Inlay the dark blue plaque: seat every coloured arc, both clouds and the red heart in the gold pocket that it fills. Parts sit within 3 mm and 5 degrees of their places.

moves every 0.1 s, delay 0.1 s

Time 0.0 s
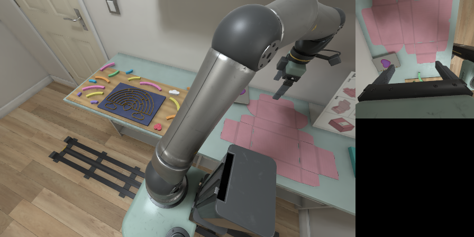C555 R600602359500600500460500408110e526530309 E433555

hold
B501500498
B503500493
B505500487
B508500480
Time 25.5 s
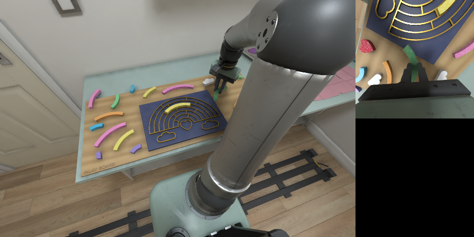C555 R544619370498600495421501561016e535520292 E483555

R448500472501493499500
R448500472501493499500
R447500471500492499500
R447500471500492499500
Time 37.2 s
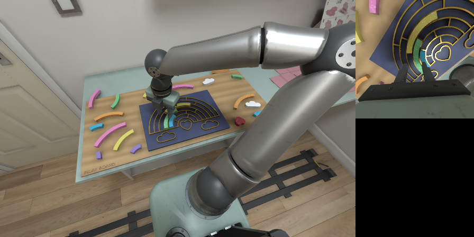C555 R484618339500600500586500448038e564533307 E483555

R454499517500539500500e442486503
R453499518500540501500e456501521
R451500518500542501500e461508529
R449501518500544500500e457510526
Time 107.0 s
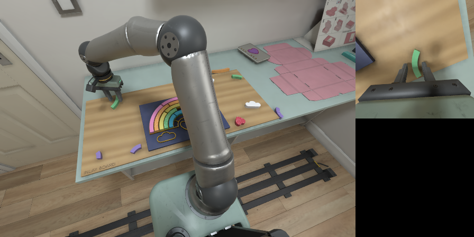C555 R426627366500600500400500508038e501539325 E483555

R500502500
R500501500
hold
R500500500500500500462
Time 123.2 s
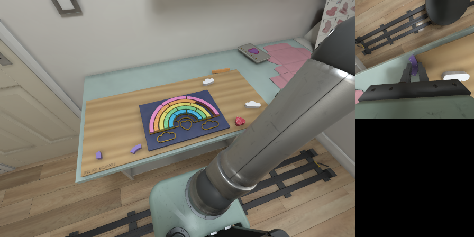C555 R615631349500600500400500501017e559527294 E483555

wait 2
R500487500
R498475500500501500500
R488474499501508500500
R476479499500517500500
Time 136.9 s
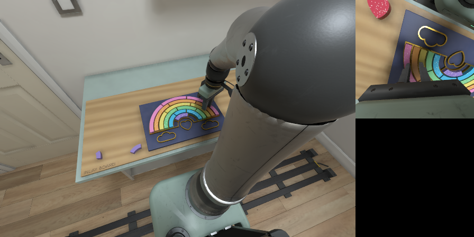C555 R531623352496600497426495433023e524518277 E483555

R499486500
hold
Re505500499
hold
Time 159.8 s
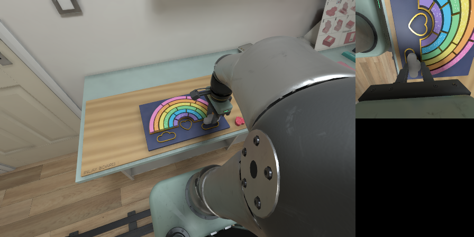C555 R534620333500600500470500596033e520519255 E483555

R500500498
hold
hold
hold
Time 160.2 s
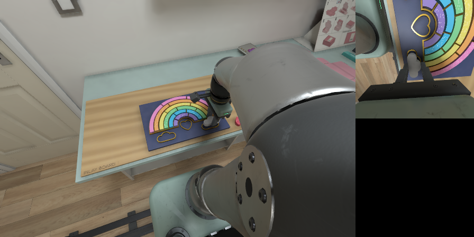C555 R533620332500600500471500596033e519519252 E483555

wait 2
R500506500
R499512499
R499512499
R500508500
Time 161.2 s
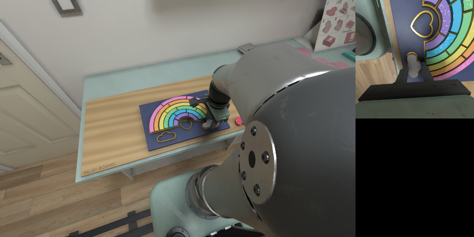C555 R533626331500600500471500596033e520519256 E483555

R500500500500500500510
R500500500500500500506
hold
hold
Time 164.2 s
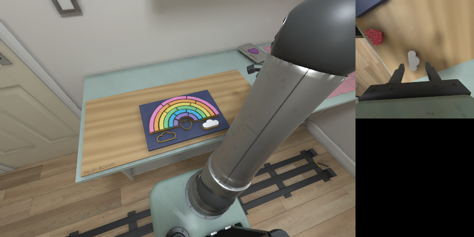C555 R588623361500600500504500600056e542522295 E483555

R499513499
R500508500
R500504501
R500502500
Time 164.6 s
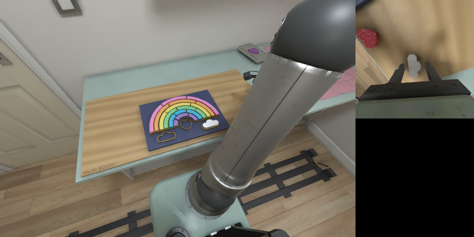C555 R588629360500600500504500600056e543523297 E483555

hold
hold
R500499500500500500460
R500500500500500500460
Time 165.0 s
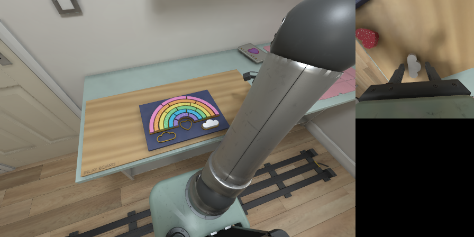C555 R588629360500600500504500600055e543523297 E483555

R500500500500500500460
R500500500500500500490
R500500500500500500490
R500500500500500500490
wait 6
Re493500505
hold
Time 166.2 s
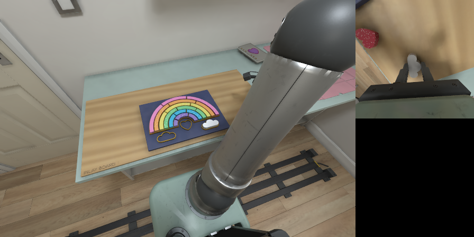C555 R588629360500600500504500600033e543523297 E483555

Re491501507
Re489501508
hold
R500492500e493499501
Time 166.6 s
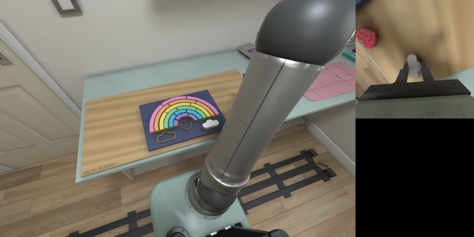C555 R588629360500600500504500600033e539523300 E483555

R500480500e492497494
R493477497
R484481492500499500500
R470488487500497500500
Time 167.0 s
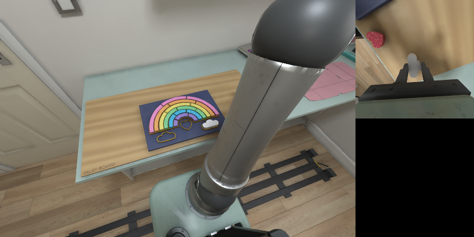C555 R586622359500600501504499600033e536522297 E483555

R459492482499496500500
R452495479499495500500
R448498478500495500500
R446499477500495500500
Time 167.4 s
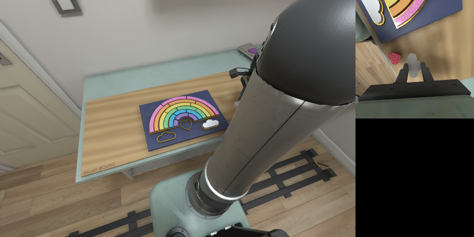C555 R567619351500600500497500600033e531518282 E483555

R446500476500494501500
R446500476499494501500
R446500476499495501500
R446500477500495501500
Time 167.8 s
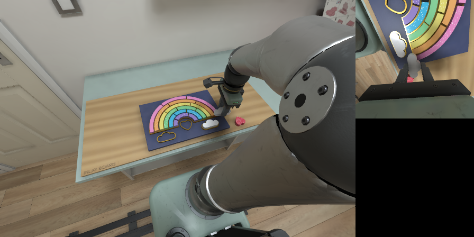C555 R543619341501600500488500599033e529518264 E483555

R446500477500495501500
R446500477499494500500
R446500477499494500500
R446500477500495501500
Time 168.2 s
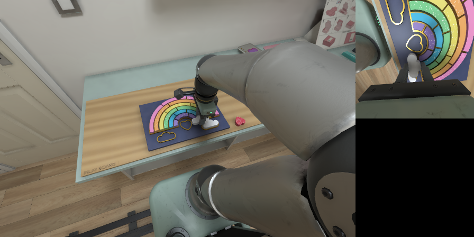C555 R519619331501600500480500598033e530519251 E483555

R445500477500495501500
R449501478499495501500
R457503481499496502500
R467503486499497502500
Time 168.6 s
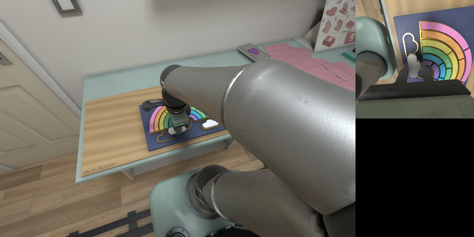C555 R496619321501600500473500596033e531520248 E483555

R478502491500498501500
R488501496
R495500499
hold
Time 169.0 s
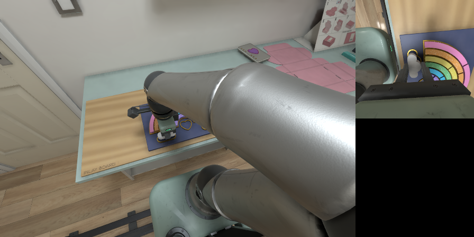C555 R488620317500600501470499595033e531520249 E483555

hold
R500500500
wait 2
R500506500500499500500
R499512500
R499512500
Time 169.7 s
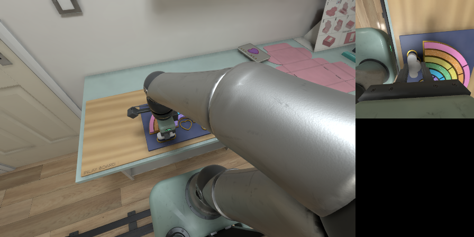C555 R488621318500600501470499595033e531520250 E483555

R500509500
R500506500
R500504500
R500502500
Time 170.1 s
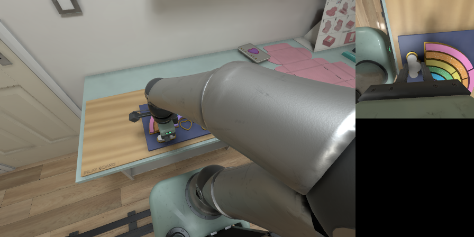C555 R487625317500600501470499595033e529519253 E483555

hold
hold
R500500500500500500510
R500500500500500500506
hold
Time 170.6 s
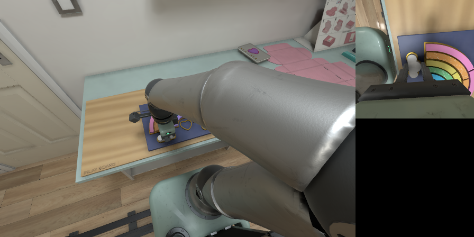C555 R487626317500600500470499595040e529519253 E483555

hold
hold
hold
R500490500
R500481500
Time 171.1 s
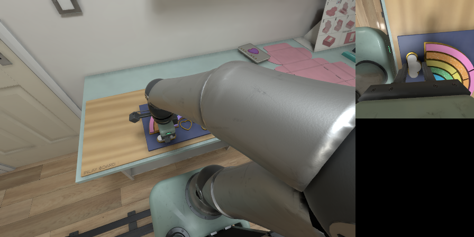C555 R487625317500600500470500595039e529519253 E483555

R500486499e509502496
R500495500e511500506
Re510499509
Re510499510
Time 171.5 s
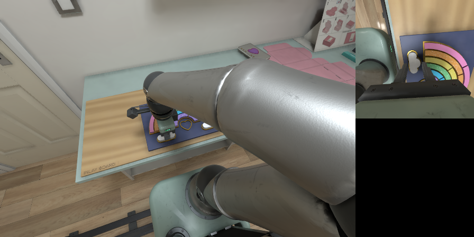C555 R487620317500600500470499595039e533520251 E483555

Re510500510
Re510500509
Re510501509
Re510501509
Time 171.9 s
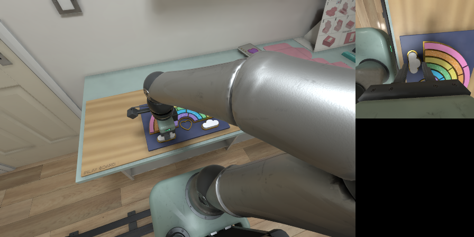C555 R487620317500600500470500595039e538519255 E483555

Re510501509
Re509501510
R500500500500500500524e509501510
R507498502e512502506
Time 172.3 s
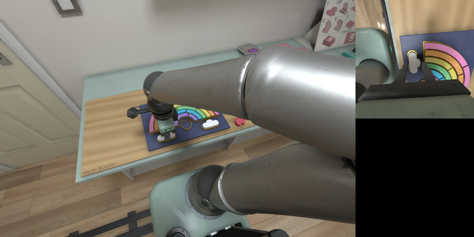C555 R488620317500600500470500595039e542519258 E483555

R517495506e514503497
R530494509500499500500e516505490
R543496513e517506486
R551497515e524508489
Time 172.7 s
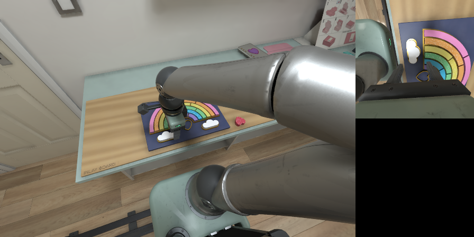C555 R498619320500600500469500595063e548521258 E483555

R554498516e533512495
R556500516500499499500e534514496
R557500516e527512494
R557500516500499499500e522510493
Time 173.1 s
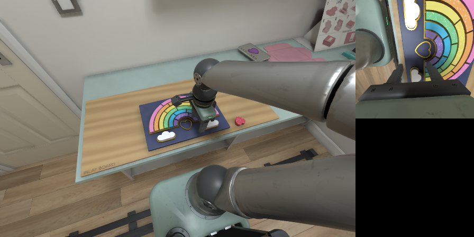C555 R522618327499600500468500595063e561525254 E483555

R557500515e519510493
R557500514501499499500e519511495
R557501513501499499500e516509497
R553503512e510506500
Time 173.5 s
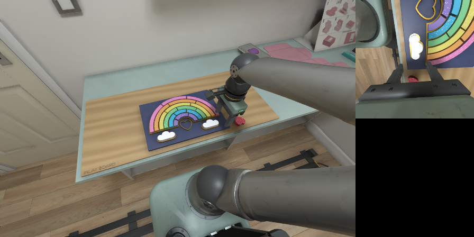C555 R547618333499600500466500594063e571531251 E483555

R546505510e507504502
R535505507500499499500e506503503
R523504505e504502503
R512503504e502501502
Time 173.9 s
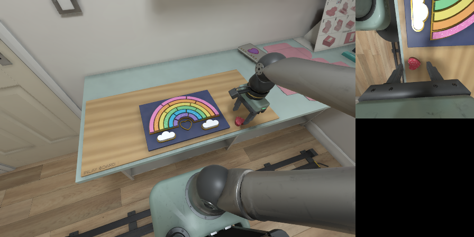C555 R565620337499600500465500594063e576533252 E483555

hold
R501500500
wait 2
R500501500
R499509500500501500500
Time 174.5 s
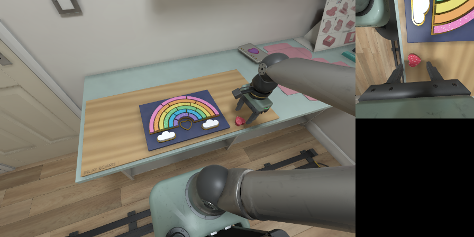C555 R567621337500600500465500594063e576533252 E483555

R498517499500502500500
R498518499
R499513500
R500508500
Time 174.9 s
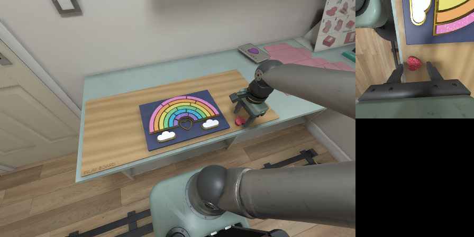C555 R567627337500600500467500594063e576532254 E483555

R500504500
Re503502500
hold
hold
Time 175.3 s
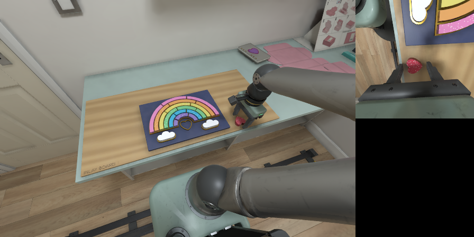C555 R567629337500600500467500594063e576532255 E483555

R500500500500500500460
R500500500500500500460
R500500500500500500460
R500500500500500500490
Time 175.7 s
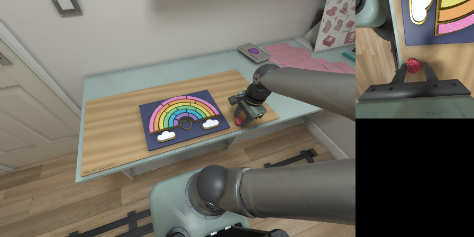C555 R567629337500600500467500594040e576533255 E483555

R500500500500500500490
R500500500500500500490
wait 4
R500487500
R499476500500499500500
R494478499500492500500e505504490
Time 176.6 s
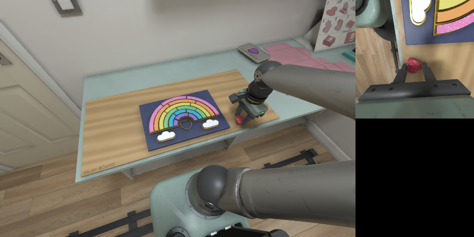C555 R567625337500600500467500594040e576533254 E483555

R489485499500483500500e512509494
R483490498500473500500e517512497
R477494497500465500500e521515502
R474497497500460500500e524516507
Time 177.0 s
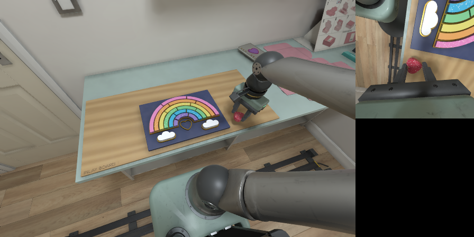C555 R560619336500600501438500579040e580536251 E483555

R472499497499458500500e525517512
R472500496499458500500e524517517
R472500496500458500500e523517520
R472500497500458501500e520516524
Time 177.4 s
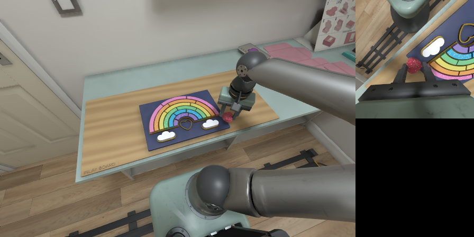C555 R548618335501600500403500525040e590543256 E483555

R472500497499457501500e518516528
R473501496499457500500e516516531
R473500497500458500500e513515534
R472500497500458500500e510514537
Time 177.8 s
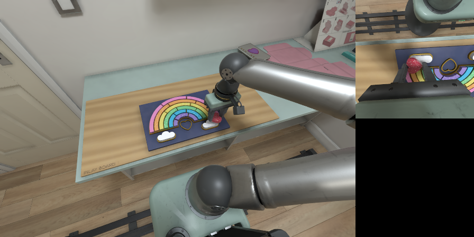C555 R536618333500600500408500460040e599550268 E483555

R472500496500458500500e507514539
R472500497500457500500e504514541
R472500497500457500500e500513543
R472501497500458500500e497513545
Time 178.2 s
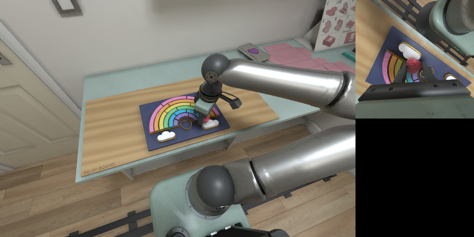C555 R523618332500600500453500412040e602557285 E483555

R473501496500459500500e494513544
R476502497499463500500e491512540
R480503498500470500500e491510534
R486503498500479501500
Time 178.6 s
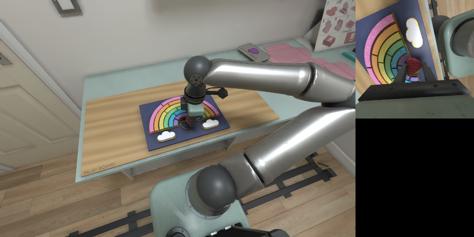C555 R512619331500600500511500401040e599562305 E483555

R491502498500487501500
R496501500500494500500
hold
R500500500500500500500
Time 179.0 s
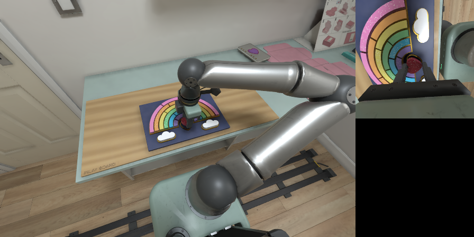C555 R509620330500600500528500404040e597564312 E483555

hold
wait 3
R499506500
R499512499
R499511499
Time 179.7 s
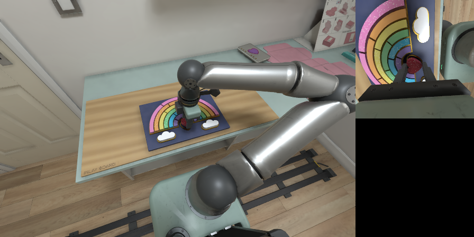C555 R508622330500600500528500404040e597564312 E483555

R500508500
R500506500e500504503
R500505500
hold
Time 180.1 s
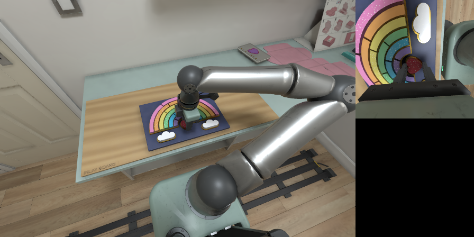C555 R508625330500600500528500404040e597565313 E483555

hold
hold
R500500500500500500510
R500500500500500500508
hold
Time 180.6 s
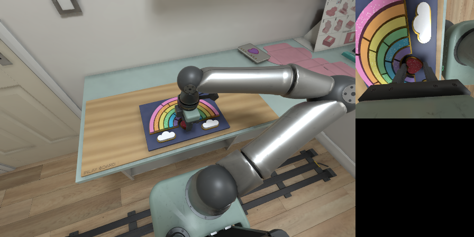C555 R508626330500600500528500404050e597566313 E483555

hold
hold
hold
R500489500
R500479500500500500540
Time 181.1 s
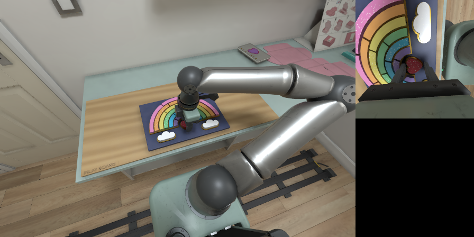C555 R508625330500600500528500404048e597566313 E483555

R503478504500500500540e500498496
R506480510500500500540e502501497
R510474516500500500521e502501497
R512466520e501498496
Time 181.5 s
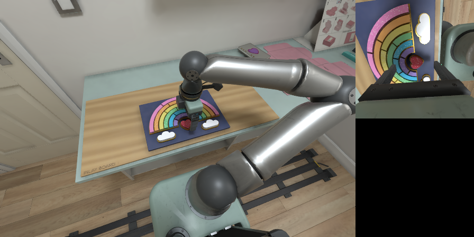C555 R510615333500600500528500404110e598564311 E483555

R514462523e498495496
R514459525e495485490
R514459525e491476483
R514460523e487469477
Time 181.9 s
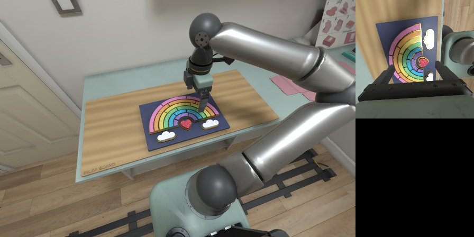C555 R516597344499600500528500404110e597561308 E483555

R513465521e484468475
R511471518e486476483
R508479513e490486492
R505487508e493490495
